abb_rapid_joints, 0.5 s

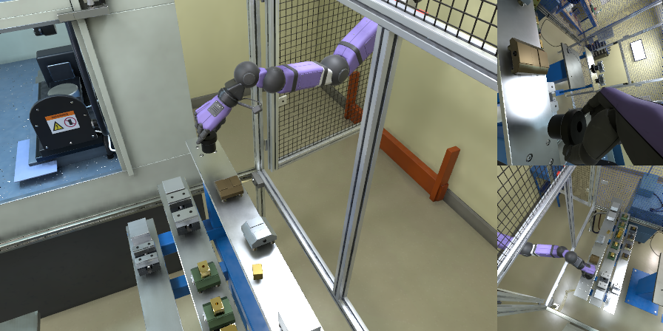R joints -13 53 57 27 -64 -54, 763 95 277, 23 -41 -88, 88 48 0, 30, tips 16 10 123, 15 78 123, 7 31 72, -8 28 65, -17 31 57. Torso joints 449. Base. Camera 965 1078 1006, -24 -72 -65, -93 36 -5
MoveAbsJ [-13.5,52.9,57.4,27.1,-63.6,-54.3], vmax, fine, tool0;
g_MoveTo 29.6;
Set_thumb [15.7,10.2,122.7];
Set_index [15.3,78.2,123.1];
Set_middle [6.9,31.4,71.7];
Set_ring [-7.9,28.4,64.9];
Set_little [-16.9,31.1,56.8];
Set_torso [448.8];
Set_base [0.0,0.0,0.0];

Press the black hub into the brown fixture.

MoveAbsJ [-11.8,52.2,59.1,-8.3,-65.5,-36.9], vmax, fine, tool0;
g_MoveTo 14.6;
Set_thumb [16.7,33.0,118.5];
Set_index [17.3,56.0,120.3];
Set_middle [6.9,32.2,70.3];
Set_ring [-8.1,28.5,63.0];
Set_little [-16.0,30.8,58.4];
